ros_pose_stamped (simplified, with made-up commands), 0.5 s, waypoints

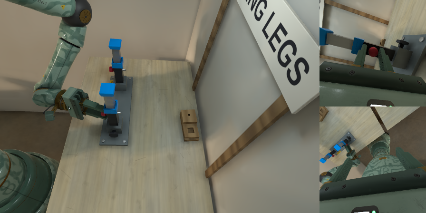R 347 37 546, 0 0 -100, 0 -100 0, 110. L 284 303 110, 100 8 0, 0 -7 -100, 30. Base. Camera 539 40 654, -14 55 -82, 93 37 9
right_pose: {position: {x: 0.3465, y: 0.0374, z: 0.5461}, orientation: {x: 1.000, y: 0.000, z: -0.001, w: 0.000}}
right_gripper: {position: 0.1100}
left_pose: {position: {x: 0.2845, y: 0.3028, z: 0.1101}, orientation: {x: -0.536, y: 0.463, z: -0.497, w: 0.502}}
left_gripper: {position: 0.0302}
base: {forward: 0.0000, left: 0.0000, turn_left: 0.000}

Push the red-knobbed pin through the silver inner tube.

right_pose: {position: {x: 0.3463, y: 0.0372, z: 0.5460}, orientation: {x: 1.000, y: 0.000, z: -0.001, w: 0.000}}
left_pose: {position: {x: 0.2673, y: 0.2994, z: 0.1109}, orientation: {x: -0.536, y: 0.462, z: -0.497, w: 0.502}}
base: {forward: 0.0002, left: 0.0001, turn_left: 0.000}
